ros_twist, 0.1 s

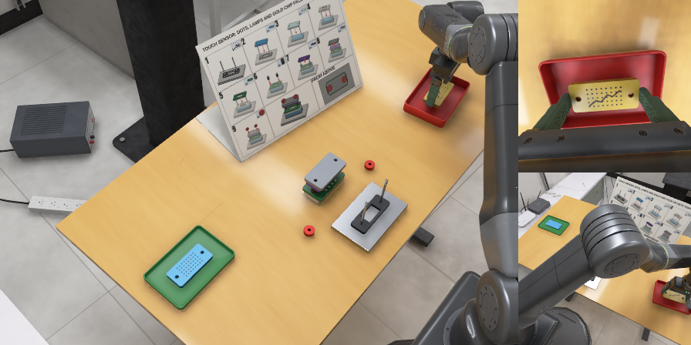R 479 -534 823, 0 0 -100, -11 99 0, 98. Base. Camera 133 565 1863, 40 -45 -80, -75 -66 0

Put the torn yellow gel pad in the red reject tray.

twist: {linear: {x: 0.003, y: -0.001, z: -0.058}, angular: {x: 0.00, y: 0.00, z: 0.00}}
gripper: {position: 0.094}
cmd_vel: {linear: {x: 0.000, y: 0.000}, angular: {z: 0.00}}
